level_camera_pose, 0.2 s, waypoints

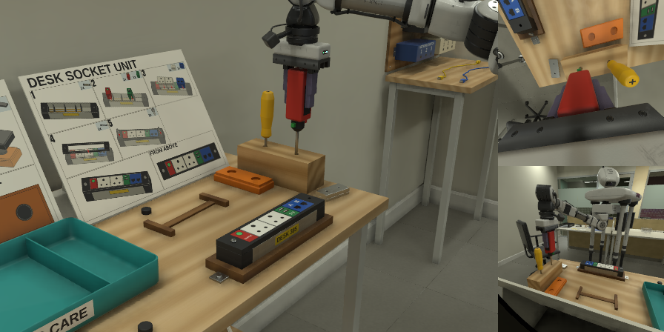R 108 289 1168, -1 100 2, -78 -1 62, 42. Base. Camera 1281, 0 35 94, 100 -1 0
R527572542499600502422499562042 B500500500

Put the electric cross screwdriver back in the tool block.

R527578542499600502422498562033
